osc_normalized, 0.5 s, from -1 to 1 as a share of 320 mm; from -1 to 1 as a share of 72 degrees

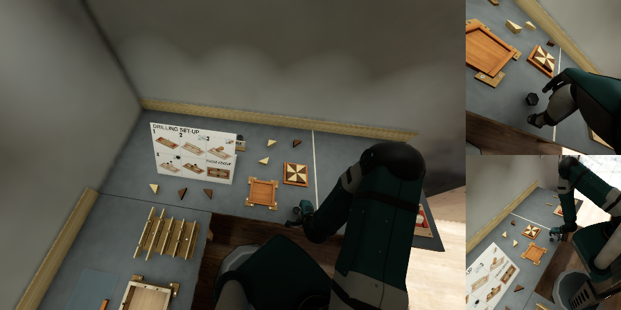R 347 191 70, 0 -1 -100, 85 53 0, 40, tips 15 9 124, 15 85 125, 6 43 74. Base. Head 53 60. Camera -20 226 955, 30 40 -87, 79 -61 0

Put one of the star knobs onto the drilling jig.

[0.056, 0.041, -0.086, 0.000, 0.000, 0.000, 0.32, 0.000, 0.014, 0.000, 0.003, -0.015, 0.000, 0.000, 0.000, 0.000, 0.000, 0.000, 0.000, 0.000, 0.000]
